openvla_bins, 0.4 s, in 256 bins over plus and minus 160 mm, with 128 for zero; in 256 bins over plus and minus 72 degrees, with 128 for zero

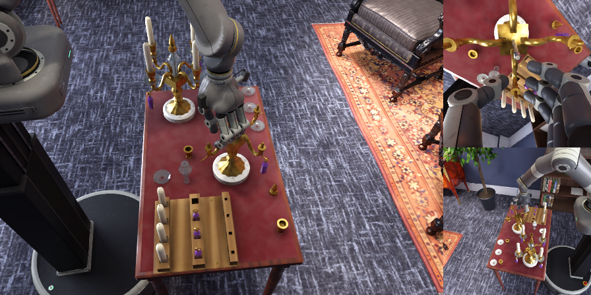R -4 -43 903, 0 69 73, 67 53 -51, 28, tips 0 -26 176, 30 25 178, 0 25 178, -30 24 178. Base. Camera 917, 2 -63 -78

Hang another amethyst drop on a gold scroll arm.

135 169 96 129 166 174 48 128 128 128 128 128 128 128 128 128 128 128 128 128 128 128
